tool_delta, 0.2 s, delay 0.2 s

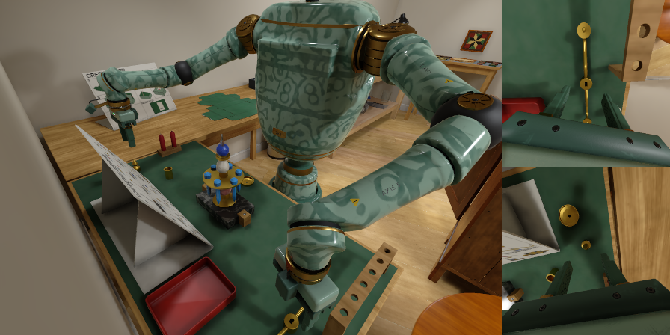R -439 412 798, -2 100 -1, -69 -1 73, 54. L 96 466 241, -1 100 0, 48 0 -88, 60. Base. Camera 546, 1 54 84, 100 -3 0

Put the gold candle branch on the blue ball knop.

R500500500 L499500549499501500500 B500500500
